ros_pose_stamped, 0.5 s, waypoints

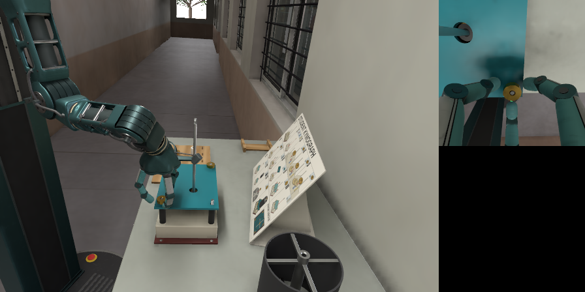R 412 6 131, 1 -1 -100, -15 -99 1, 39, tips 0 -28 152, 24 14 152, -24 14 152. Base. Camera 720 -520 586, -26 86 -44, 95 32 6
pose: {position: {x: 0.4125, y: 0.0060, z: 0.1311}, orientation: {x: 0.997, y: -0.076, z: 0.007, w: 0.005}}
gripper: {position: 0.0393}
thumb: {thumb_x: 0.0000, thumb_y: -0.0284, thumb_z: 0.1525}
index: {index_x: 0.0237, index_y: 0.0137, index_z: 0.1522}
middle: {middle_x: -0.0243, middle_y: 0.0140, middle_z: 0.1522}
base: {forward: 0.0000, left: 0.0000, turn_left: 0.000}

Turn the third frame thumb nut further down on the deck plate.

pose: {position: {x: 0.4056, y: 0.0211, z: 0.1305}, orientation: {x: 0.997, y: -0.076, z: 0.007, w: 0.005}}
gripper: {position: 0.0396}
thumb: {thumb_x: 0.0000, thumb_y: -0.0283, thumb_z: 0.1525}
index: {index_x: 0.0238, index_y: 0.0143, index_z: 0.1523}
middle: {middle_x: -0.0239, middle_y: 0.0141, middle_z: 0.1523}
base: {forward: -0.0001, left: 0.0000, turn_left: 0.000}
